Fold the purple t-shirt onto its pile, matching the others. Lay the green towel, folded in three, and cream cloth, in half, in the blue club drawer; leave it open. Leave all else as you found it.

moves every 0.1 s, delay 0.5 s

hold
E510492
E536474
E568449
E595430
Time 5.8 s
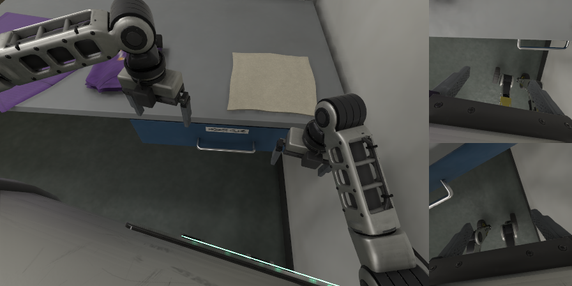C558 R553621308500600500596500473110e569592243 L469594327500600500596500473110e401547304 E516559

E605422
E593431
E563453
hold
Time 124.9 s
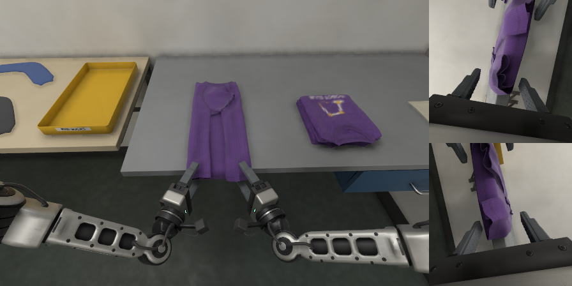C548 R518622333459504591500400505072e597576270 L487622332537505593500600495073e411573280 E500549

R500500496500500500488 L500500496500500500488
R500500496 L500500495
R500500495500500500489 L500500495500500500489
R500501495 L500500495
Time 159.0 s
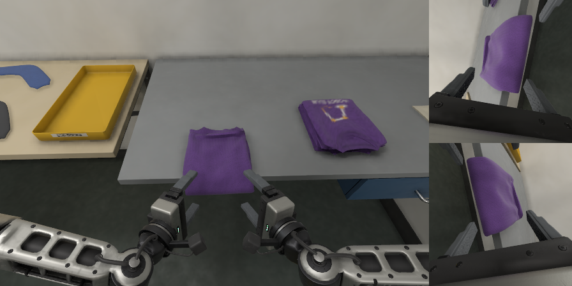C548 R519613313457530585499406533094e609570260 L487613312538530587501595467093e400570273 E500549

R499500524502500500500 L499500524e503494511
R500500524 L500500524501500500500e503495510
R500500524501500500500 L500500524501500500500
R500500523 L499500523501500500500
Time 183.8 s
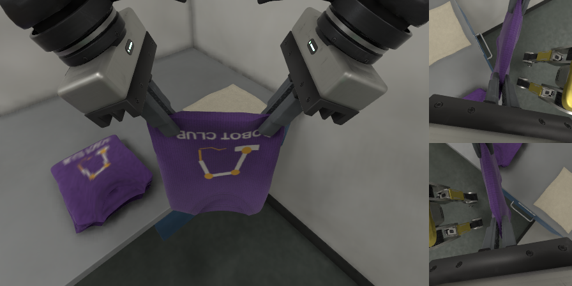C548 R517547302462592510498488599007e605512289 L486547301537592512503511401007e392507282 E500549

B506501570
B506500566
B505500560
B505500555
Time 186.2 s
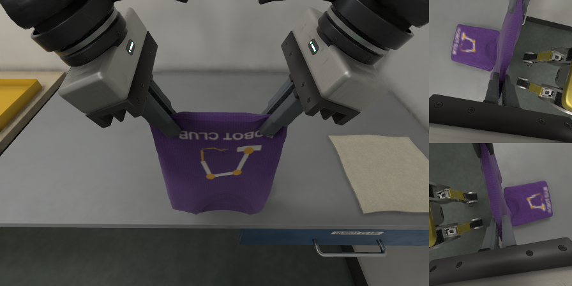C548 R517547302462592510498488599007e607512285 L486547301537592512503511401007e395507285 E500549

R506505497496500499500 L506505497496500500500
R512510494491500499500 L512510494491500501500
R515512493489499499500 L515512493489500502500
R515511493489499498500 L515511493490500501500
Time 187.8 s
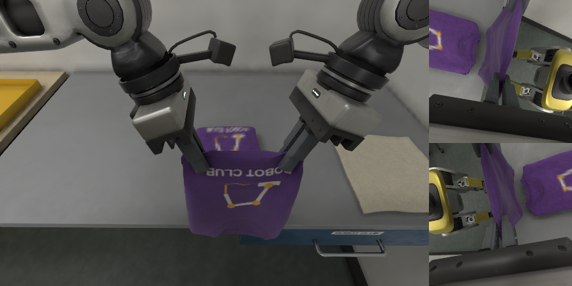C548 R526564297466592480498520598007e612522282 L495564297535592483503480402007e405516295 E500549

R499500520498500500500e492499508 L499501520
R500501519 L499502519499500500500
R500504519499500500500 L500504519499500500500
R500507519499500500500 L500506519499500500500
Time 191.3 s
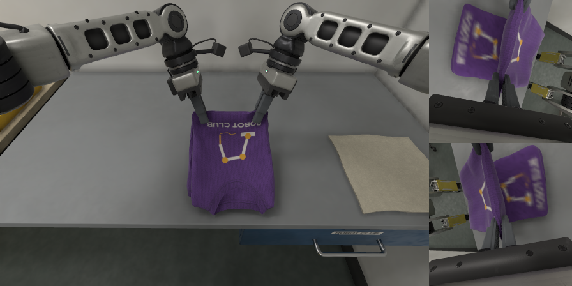C548 R525586348470592473498527596007e581532303 L494586347531592474502472404007e432530306 E500549

R500515513 L500516512
R500515513502500499500 L499515512502499501500
R500516512 L500515513502499501500
R500516512502500500500 L500515513502500500500
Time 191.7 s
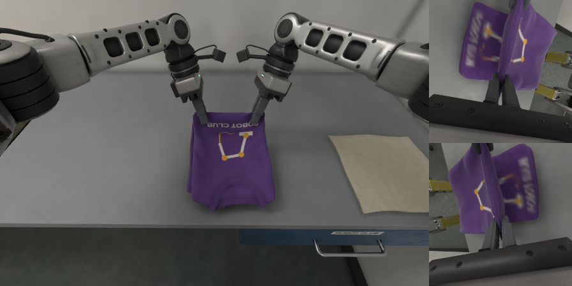C548 R525591352471592474497526597007e577534304 L493591352530592475502473404007e436533306 E500549

R500514512 L500515511
R500509508 L499509507501500500500
hold
hold
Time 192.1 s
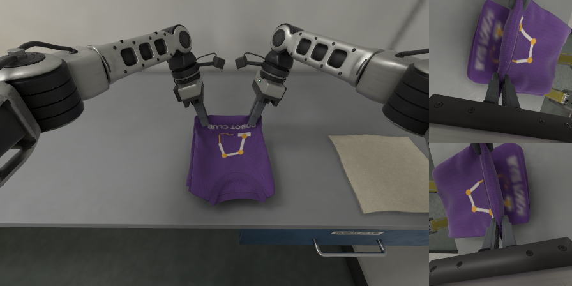C548 R524598358471593476497524597007e570538305 L493598357530593478503476403007e443536306 E500549

R500499500501501500500
hold
L500500501
hold
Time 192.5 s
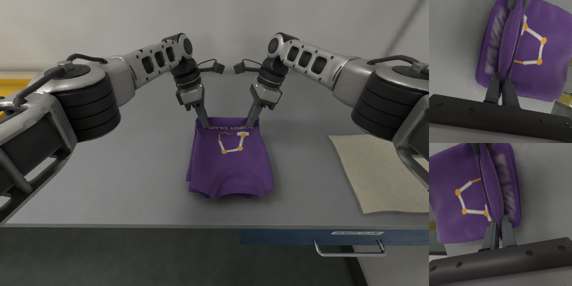C548 R524604362471593478497522597007e560540306 L493604361530593479502477403007e455539305 E500549

hold
R500502501502499500506 L500502501503500501506
R500504502504499499519 L500504501505500501519
R500504503506499499500 L500503502507500500500
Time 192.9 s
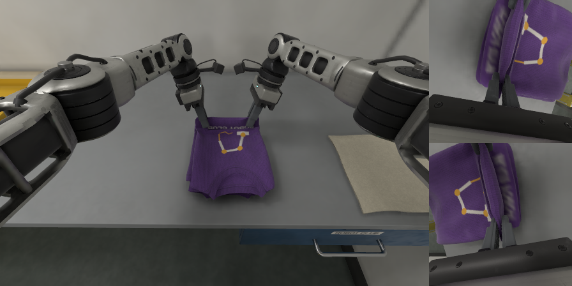C548 R524604362470593479498522598007e562540306 L493604362530593479503478403007e455539305 E500549

R500501505508500500507e518497498 L501501504508500500507
R500500509510500501500e517496498 L500500509510500500500
R499500513512500501500e514497499 L500500513511500500500
R500501513511500500500 L500500513511500500500e489495501
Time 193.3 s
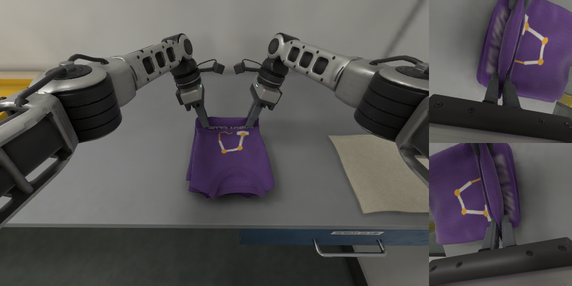C548 R524604363470593480497520598010e562540306 L493604362529594481503480402014e453539305 E500549

R500501511509500500500 L500500511509500500500e491494500
R500500510508500501500 L499500510508500500500
R500499509507500501505 L499499509508500500505
R500492506505500500500 L500492506
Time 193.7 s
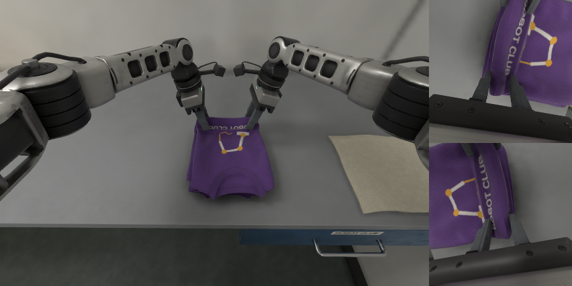C548 R524605365471595491497509600033e569540305 L493605364529595493503492400033e443539306 E500549

R499485502503500500509 L500485502503500500505
R500482501502500500500 L500481501
R502482499501501500503 L498482499501499500503
R509486489499507499500 L484486490499494500500
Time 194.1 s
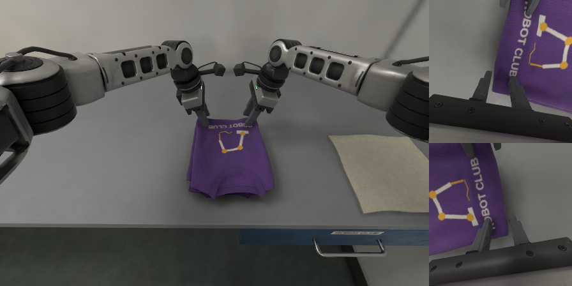C548 R524605370470595505497494600033e573539304 L493605369529596506503506400033e439537306 E500549

R517489478498513499503 L468489478498488501503
R521491471497516499500 L461491472497484501500e450482488
R522491470497517499503 L461491471497484501500
R522491472497517499500 L460492471496484501500
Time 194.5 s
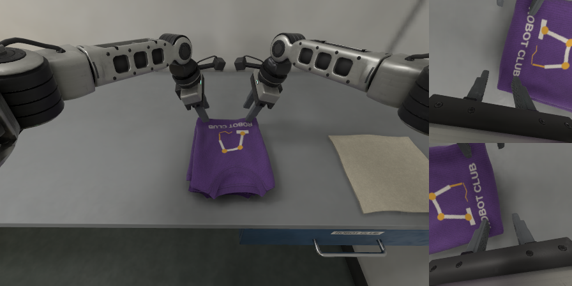C548 R524600372470595510497489599044e576537304 L493600371529595512503512401044e436534306 E500549

R522492471496516499500e528489483 L460492471496484501505
R522492471496516498500e526488482 L460492471496484502500
R522491471496516498505e524489482 L460492471496484502503
R522491471496516499500 L460491471496484501500
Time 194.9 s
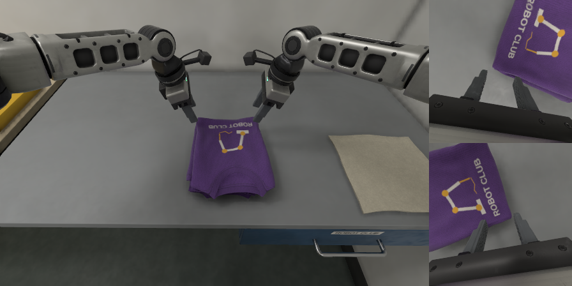C548 R530595364473596513513491599050e588533300 L482595363526596515518510402050e420528303 E500549

R522491471496517499503 L460492471496485501503e469491471
R522492471497517499500 L460492471496485502500
R522492471497516498503 L460492471496484502500
R522492471496516498500 L460491471497484501500
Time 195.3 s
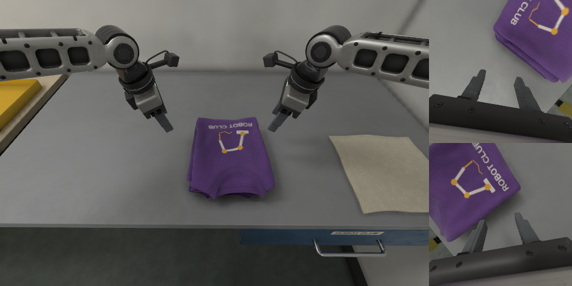C548 R541590350480597515540495592058e604527290 L463590349520597516543506410058e398522291 E500549

R522491471496517499500 L460491471497484501505
R522491471497517499500 L460492471496484502500
R520492473497515498500 L464492473496486502500
R512495484498509499500 L477495484497491501500
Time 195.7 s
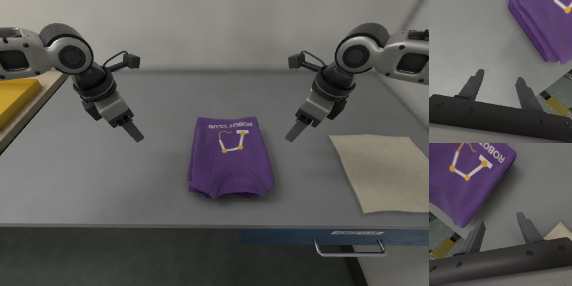C548 R550587339484598515559498581061e611525282 L448587338515598515561503421061e388519281 E500549

R504499495499503500503 L492499495
R501501500499500500500
hold
hold
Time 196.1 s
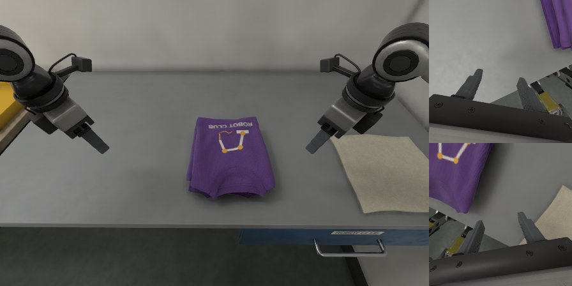C548 R560582324490599513579499561064e621523269 L429582324509599514580501440066e375520261 E500549

hold
L500500500
hold
hold
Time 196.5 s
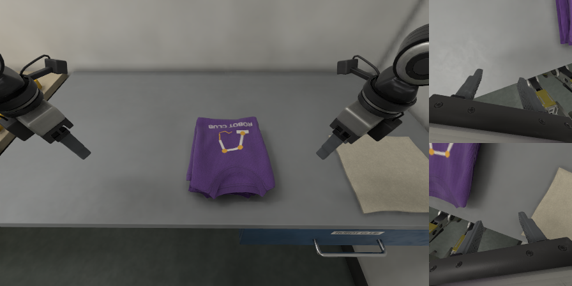C548 R563582322491599512582500557067e622523267 L425582321508599512583500444066e375521259 E500549

B500500501
B500500506
B500500513
B501500521
R499500500 L499500500 B501500528
B501500534
B501500540
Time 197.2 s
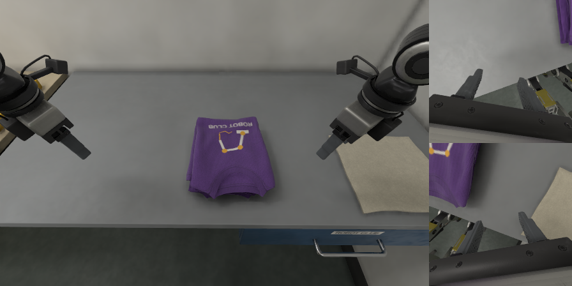C548 R563582322491599512582500557067e622523267 L425582321508599512583500444066e375521259 E500549

B502500547
B502500553
R499500501 L499500499 B502500558
B502500563
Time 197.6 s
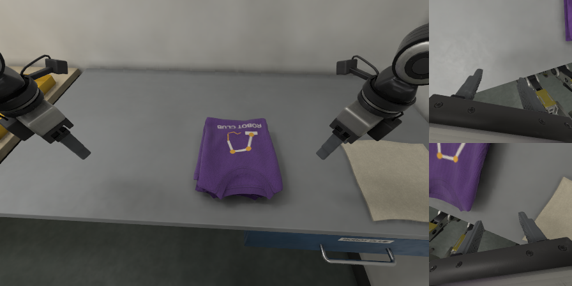C548 R562582322491599512582500557067e621523268 L425582321508599512583500444066e375521259 E500549

B502500567
B503500571
B503500575
B503500578
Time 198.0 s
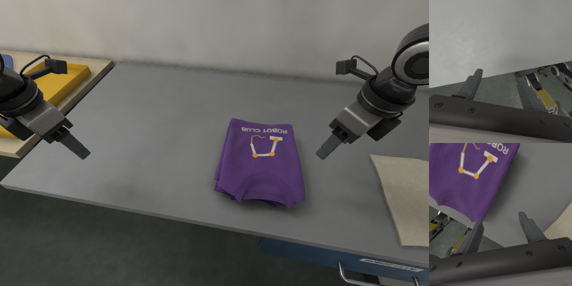C548 R562582322491599512582500557067e620523271 L425582321508599512583500444066e374521256 E500549

B503501581
B503501583
B503500584
B502500584
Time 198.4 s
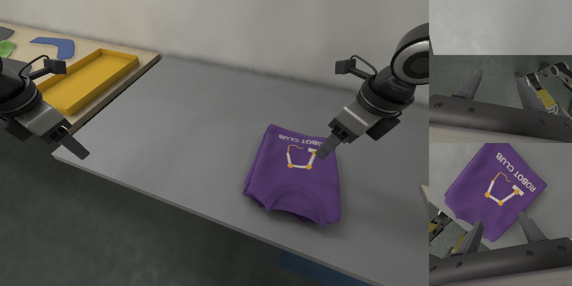C548 R562582322491599512582500557067e620523272 L425581321508599512583500444066e373521255 E500549

B502500584
B503500584
B503500583
B503500581
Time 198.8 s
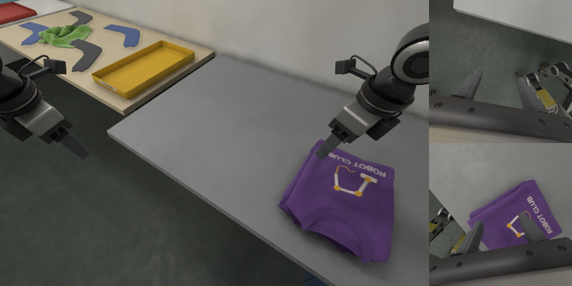C548 R562582322492599512582500557067e620523272 L425582321508599512583500444066e373521254 E500549

B503500579
B503501576
B502501573
B502500569
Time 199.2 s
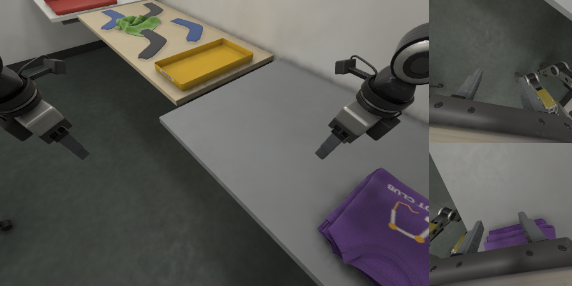C548 R562582322492599512582500557067e621523268 L425582321508599512583500444066e375521258 E500549

B502500564
B502500559
B502500554
B502500549
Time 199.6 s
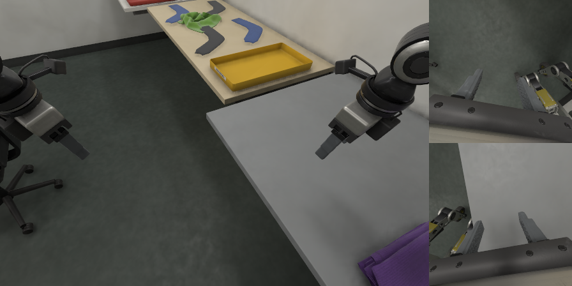C548 R562582322491599512582500557067e620523271 L425582321508599512583500444066e373521255 E500549

B502500543
L501500501 B501500536
R501500500 B501500529
B501500522
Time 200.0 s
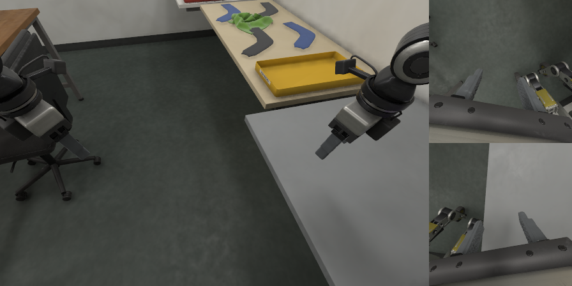C548 R562582322492599512582500557067e621523268 L425582321508599512583500444066e374521258 E500549

B501500516
R501500499 B500500509
L501500500
L501500500
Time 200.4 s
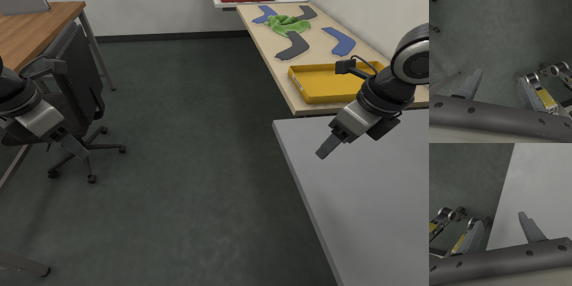C548 R562582322492599512582500557067e621523269 L425582321508599512583500444066e374521257 E500549

hold
hold
hold
hold
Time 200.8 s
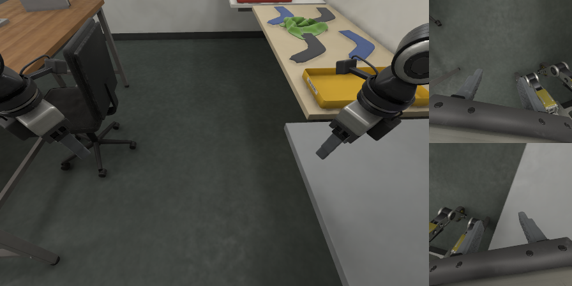C548 R562582322492599512582500557067e622523267 L425582321508599512583500444066e375521259 E500549

B506500501
B517500502
B531500504
B543500506
B552500508
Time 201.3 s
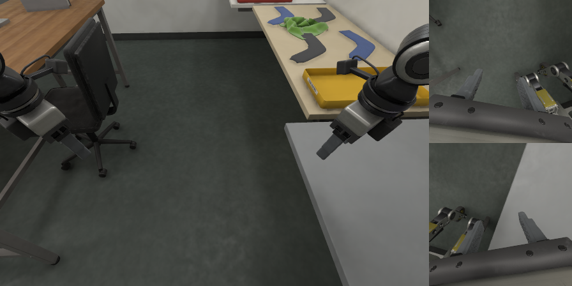C548 R563582322491599512582500557067e622523267 L425582321508599512583500444066e375521259 E500549

B559501508
B563501509
B563501509
B560500509
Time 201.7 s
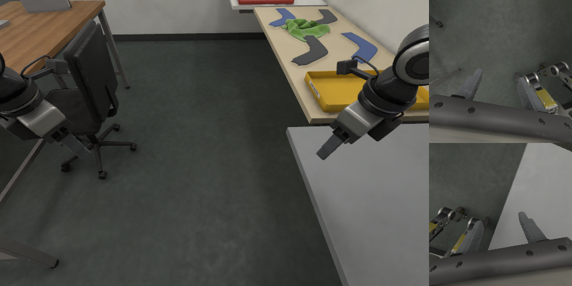C548 R563582322491599513582500557067e622523268 L425581321508599512583500444066e375521259 E500549

B555500508
B547500506
B536500505
B524500503
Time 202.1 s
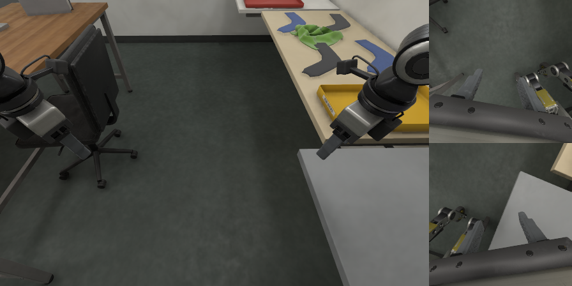C548 R563582322491599512582500557067e621523271 L425582321508599512583500444066e375521262 E500549

B511500502
B503500500
B504500500
B509500500
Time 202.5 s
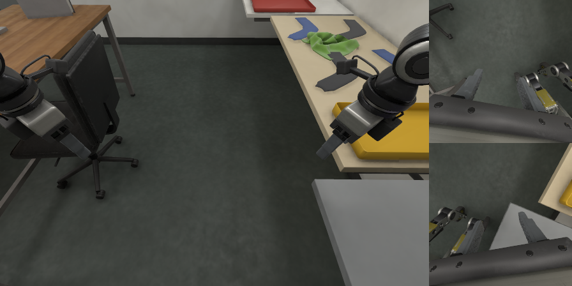C549 R563582322491599512582500557067e621523269 L425582321508599512583500444066e375521260 E500549

B515500500
B521500500
B525500500
B529500500
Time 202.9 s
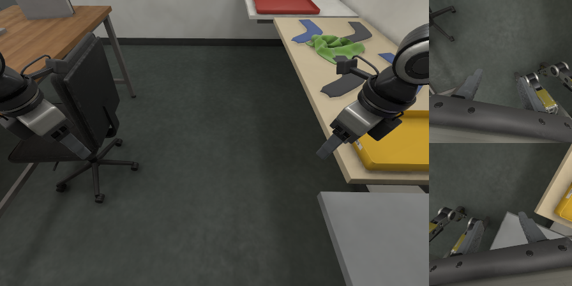C548 R563582322491599512582500557067e622523268 L425582321508599512583500444066e375521260 E500549

B533500500
B537500500
B541500500
B545500499
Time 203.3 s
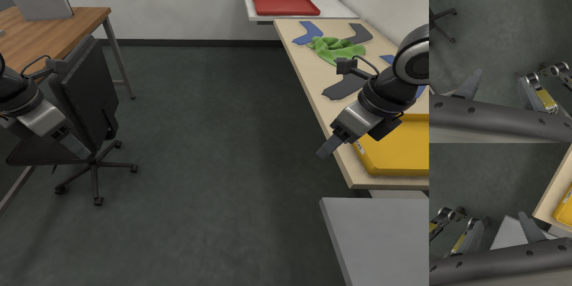C548 R563582322491599512582500557067e622523268 L425582321508599512583500444066e375521259 E500549

B549500499
B552500500
B555500500
B558500500
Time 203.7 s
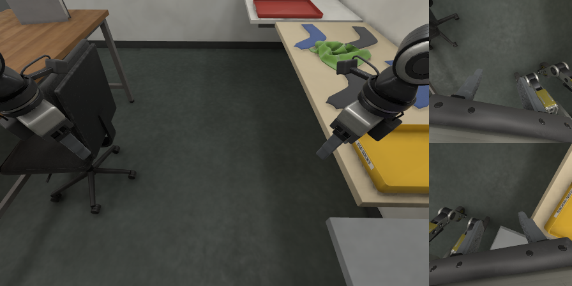C548 R563582322491599512582500557067e622523268 L425582321508599512583500444066e375521259 E500549

B561500499
B564500500
B566500500
B568500500
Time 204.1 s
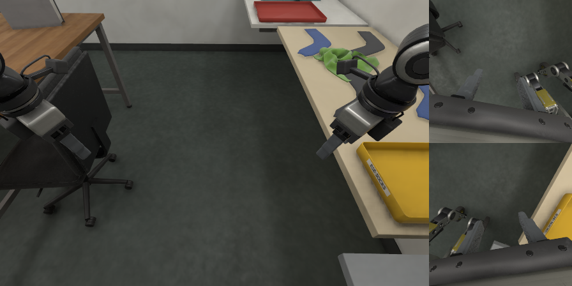C548 R563582322491599512582500557067e622523268 L425582321508599512583500444066e375521259 E500549

B570500499
B572500499
B573500499
B574500500
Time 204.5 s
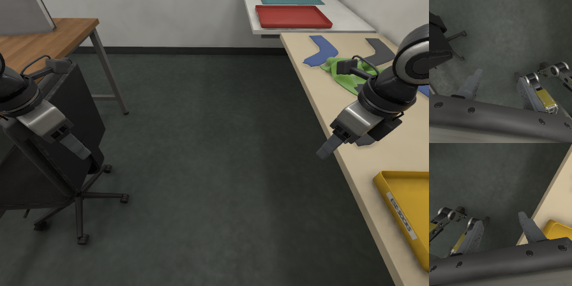C548 R563582322491599512582500557067e622523268 L425582321508599512583500444066e375521259 E500549

B575500500
B575500500
B575500499
B575500499
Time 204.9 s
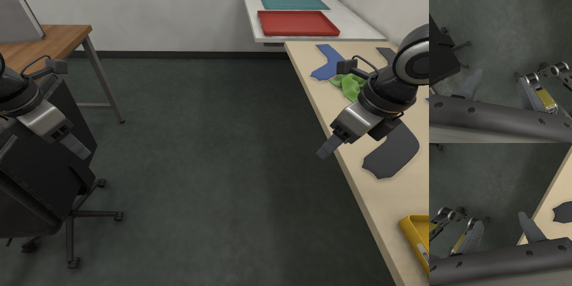C548 R563582322491599512582500557067e622523268 L425582321508599512583500444066e375521259 E500549

B575500500
B575500500
B573500500
B572500499
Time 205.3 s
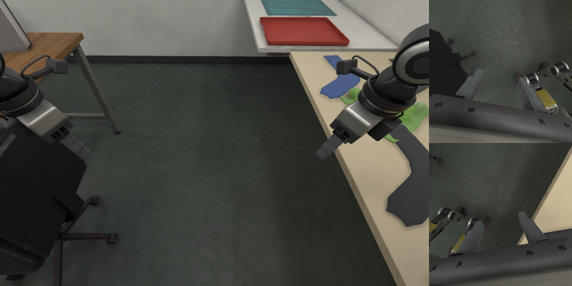C548 R563582322491599512582500557067e622523267 L425582321508599512583500444066e375521259 E500549

B570500499
B569500500
B566500500
B564500500
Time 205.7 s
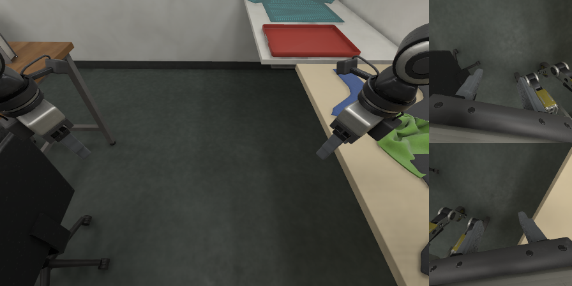C548 R563582322491599512582500557067e622523267 L425582321508599512583500444066e375521259 E500549

B561500499
B559500499
B556500500
B552500500
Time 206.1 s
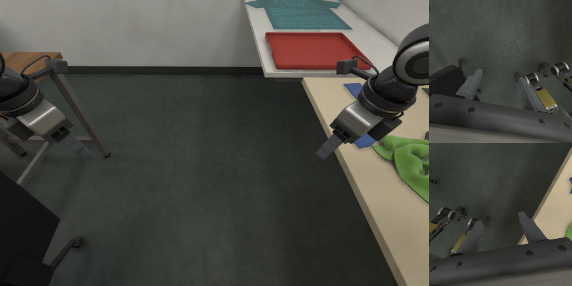C548 R563582322491599512582500557067e622523267 L425582321508599512583500444066e375521259 E500549

B548500500
B545500500
B542500500
B537500499
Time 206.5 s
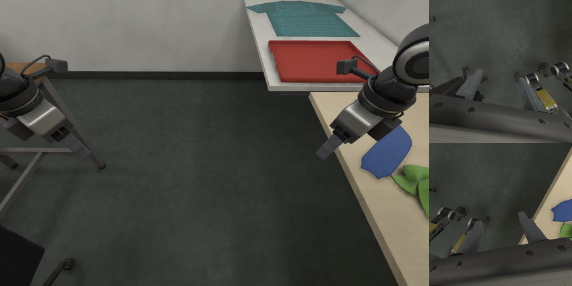C548 R563582322491599512582500557067e622523267 L425582321508599512583500444066e375521259 E500549

B533500499
B529500500
B525500500
B520500500
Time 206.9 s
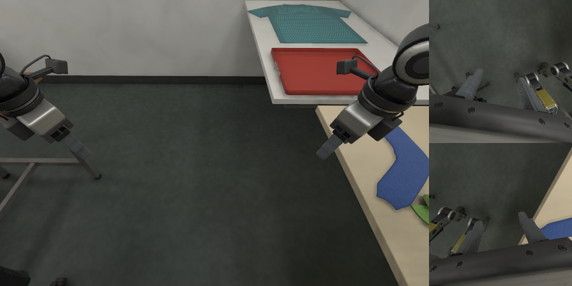C548 R563582322491599512582500557067e622523270 L425582321508599512583500444066e375521261 E500549

B515500500
B510500500
B506500500
B503500499
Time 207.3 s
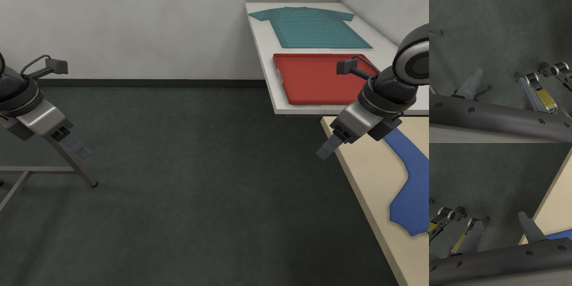C548 R563582322491599512582500557067e621523267 L425582321508599512583500444066e375521259 E500549

B502500495
B503500489
B505500481
B507500474
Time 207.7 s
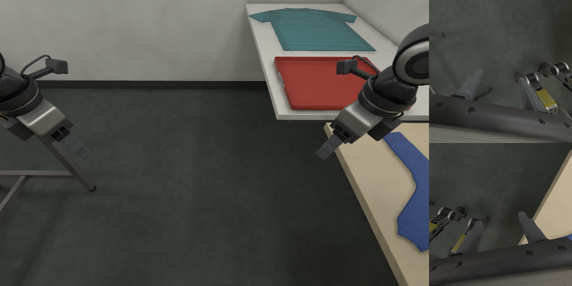C548 R563582322491599512582500557067e622523268 L425582321508599512583500444066e375521259 E500549

R501500500 L501500501 B509500468
B511499462
B513499455
B514499449
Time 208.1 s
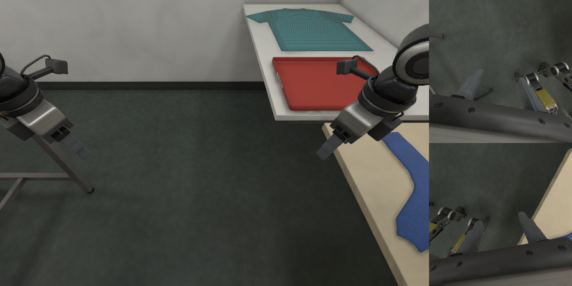C548 R563582322492599512582500557067e622523268 L425582321508599512583500444066e375521259 E500549

B515500444
B517499439
B518499434
R501501500 L501500501 B519499430
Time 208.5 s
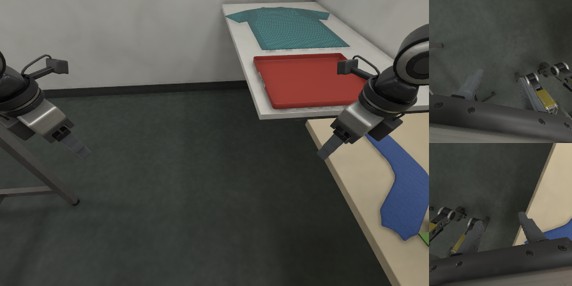C548 R563582322492599512582500557067e622523267 L425582321508599512583500444066e375521259 E500549

B520499426
B521498423
B522498421
B523498419
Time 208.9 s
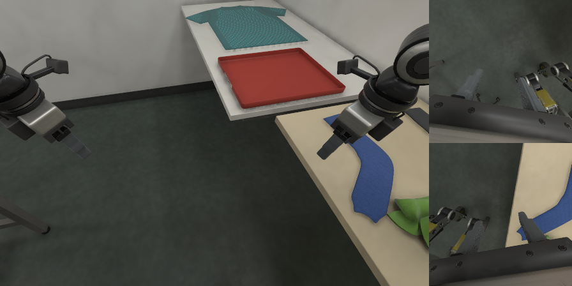C548 R563581322491599512582500557067e622523267 L425582321508599512583500444066e375521259 E500549

B523498417
B523498415
B523499415
B523499415
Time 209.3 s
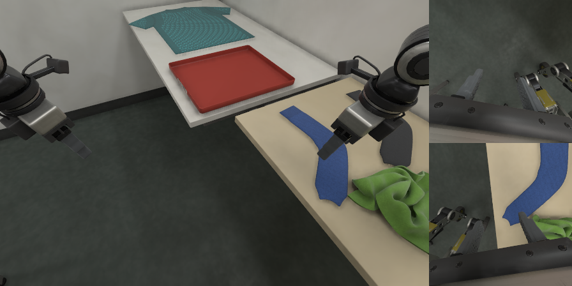C548 R563582321491599512582500557067e622523267 L425582321508599512583500444066e375521259 E500549

L500500500 B523498416
B523498418
B522498420
B521498422
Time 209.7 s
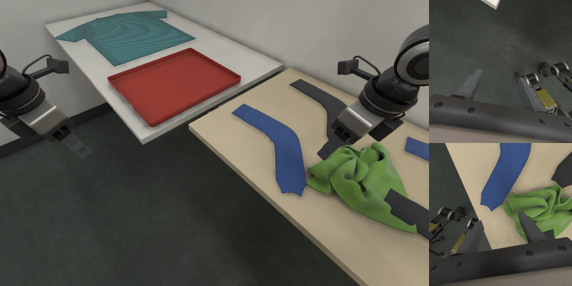C548 R563582321491599512582500557067e622523267 L425582321508599512583500444066e375521259 E500549

B521499425
B520499428
B518499432
B517499437
